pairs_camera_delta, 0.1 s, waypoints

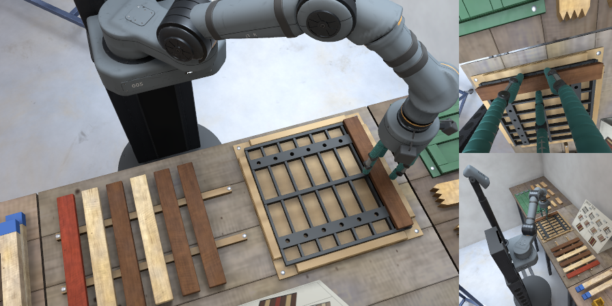R 353 29 967, 1 47 88, 73 60 -33, 55. Camera 918, -1 -47 -88

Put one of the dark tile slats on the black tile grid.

position x=+1 y=+1 z=+2 rotation rx=+0.2 ry=+0.3 rz=+0.2 grip=+6
